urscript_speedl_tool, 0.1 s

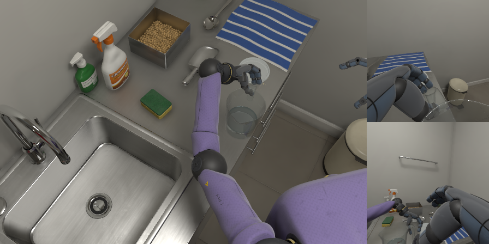R 426 759 535, -75 66 6, -29 -41 86, 83, tips 17 -11 104, 26 92 107, 7 92 107. L 230 988 690, 54 80 -26, -43 -1 -90, 33, tips 17 -16 106, 26 -65 107, 7 -65 107. Camera 1998, 0 87 49, 100 0 0

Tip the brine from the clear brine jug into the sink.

speedl(in_tool([0.000, 0.000, 0.000, 0.00, 0.00, 0.00]), a=5) # right
rq_move(0) # right
set_thumb([0.000, 0.000, 0.000]) # right
set_index([0.000, 0.000, 0.000]) # right
set_middle([0.000, 0.000, 0.000]) # right
speedl(in_tool([0.000, 0.000, 0.000, 0.00, 0.00, 0.00]), a=5) # left
rq_move(152) # left
set_thumb([0.000, 0.000, 0.000]) # left
set_index([0.000, 0.000, 0.000]) # left
set_middle([0.000, 0.000, 0.000]) # left
